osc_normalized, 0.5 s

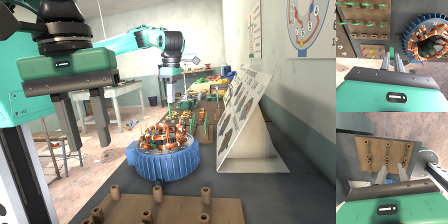R 568 -342 1033, 1 0 -100, -96 -26 -1, 32. L 583 142 995, -13 1 -99, -14 -99 1, 14. Base. Camera 750 -570 1122, -25 94 -23, 97 22 -13

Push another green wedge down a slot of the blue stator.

[0.002, -0.005, -0.003, 0.000, 0.000, 0.000, 0.41, -0.148, -0.610, 0.401, -0.006, -0.005, -0.325, 1.00, 0.000, 0.000, 0.000]
